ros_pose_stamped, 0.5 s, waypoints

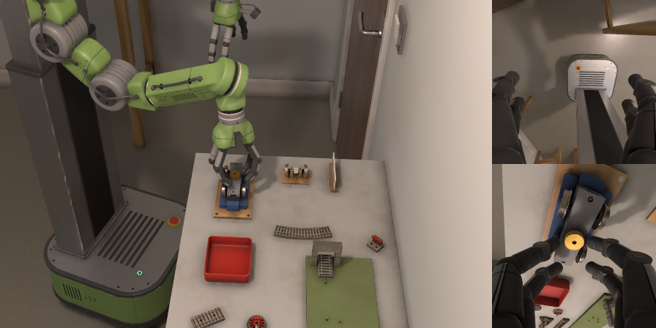R 539 -223 79, 14 -16 -98, 76 65 0, 31, tips 18 -24 147, 18 23 146, -18 23 146, -18 -23 147. L 350 169 160, 0 0 -100, 0 -100 0, 126, tips 18 74 147, 18 -74 147, -18 -74 147, -18 74 147. Base. Camera 982 -1265 1148, -28 69 -67, 93 38 1
right_pose: {position: {x: 0.5387, y: -0.2233, z: 0.0790}, orientation: {x: 0.416, y: 0.903, z: -0.043, w: 0.095}}
right_gripper: {position: 0.0308}
right_thumb: {thumb_x: 0.0184, thumb_y: -0.0235, thumb_z: 0.1467}
right_index: {index_x: 0.0184, index_y: 0.0233, index_z: 0.1464}
right_middle: {middle_x: -0.0184, middle_y: 0.0228, middle_z: 0.1462}
right_ring: {ring_x: -0.0184, ring_y: -0.0233, ring_z: 0.1468}
left_pose: {position: {x: 0.3501, y: 0.1691, z: 0.1600}, orientation: {x: -1.000, y: 0.000, z: 0.001, w: 0.000}}
left_gripper: {position: 0.1261}
left_thumb: {thumb_x: 0.0184, thumb_y: 0.0740, thumb_z: 0.1466}
left_index: {index_x: 0.0184, index_y: -0.0741, index_z: 0.1465}
left_middle: {middle_x: -0.0184, middle_y: -0.0741, middle_z: 0.1465}
left_ring: {ring_x: -0.0184, ring_y: 0.0741, ring_z: 0.1465}
base: {forward: 0.0000, left: 0.0000, turn_left: 0.000}

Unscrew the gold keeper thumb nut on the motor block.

right_pose: {position: {x: 0.5216, y: -0.2249, z: 0.0788}, orientation: {x: 0.844, y: 0.526, z: -0.089, w: 0.056}}
right_gripper: {position: 0.0306}
right_thumb: {thumb_x: 0.0184, thumb_y: -0.0236, thumb_z: 0.1467}
right_index: {index_x: 0.0184, index_y: 0.0233, index_z: 0.1463}
right_middle: {middle_x: -0.0184, middle_y: 0.0224, middle_z: 0.1462}
right_ring: {ring_x: -0.0184, ring_y: -0.0231, ring_z: 0.1466}
left_pose: {position: {x: 0.3502, y: 0.1689, z: 0.1600}, orientation: {x: -1.000, y: 0.000, z: 0.000, w: 0.000}}
base: {forward: 0.0001, left: 0.0002, turn_left: 0.000}
